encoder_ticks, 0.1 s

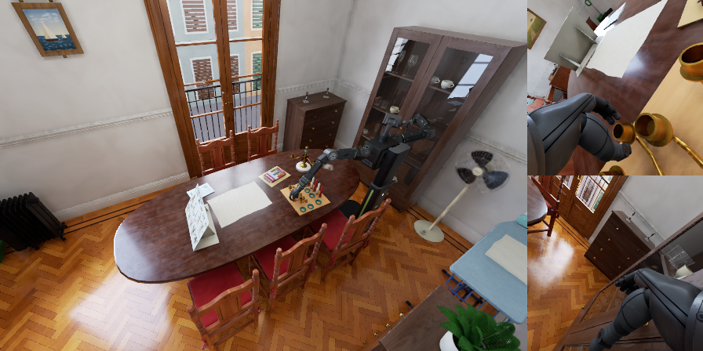R joints 58 134 -67 90 -43 61 133, 215 -643 344, 0 0 -100, 100 0 0, 81, tips 13 -10 103, 18 89 104, 3 90 105, -11 90 102, -24 88 86. L joints 119 67 133 59 -138 -11 -34, 175 819 71, -17 -1 -99, -25 -97 5, 40, tips 13 -13 104, 20 -65 105, 5 -66 105, -8 -34 55, -18 -33 50. Torso joints 704. Base. Camera -795 1778 1497, 63 -41 -66, -52 -85 3
2713,3573,1282,3074,1562,2748,3565,81,13,-10,103,18,89,104,3,90,105,-11,90,102,-24,88,86,3400,2807,3562,2719,480,1918,1656,40,13,-13,104,20,-65,105,5,-66,105,-8,-34,55,-18,-33,50,704,0,0,2048

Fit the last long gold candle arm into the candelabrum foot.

2713,3572,1282,3074,1562,2747,3565,81,13,-10,103,18,89,104,3,90,105,-11,90,102,-24,88,86,3359,2815,3597,2703,479,1918,1664,40,13,-13,104,20,-65,105,5,-66,105,-8,-34,55,-18,-33,50,704,0,0,2048
